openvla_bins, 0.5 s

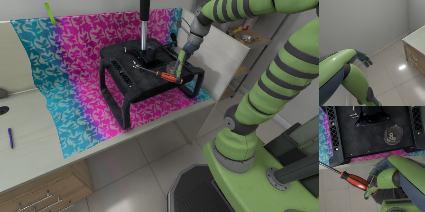R 78 -124 644, -29 96 -6, -12 2 99, 25, tips 15 22 147, 24 62 144, 6 63 144. L 36 154 92, -10 65 76, 87 -32 39, 118, tips 15 27 141, 23 -110 144, 6 -110 144. Camera 785, 11 -64 -76

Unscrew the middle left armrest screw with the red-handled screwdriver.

128 128 128 128 128 128 22 128 128 128 128 128 128 128 128 128 107 124 143 128 127 136 255 128 128 128 128 128 128 128 128 128
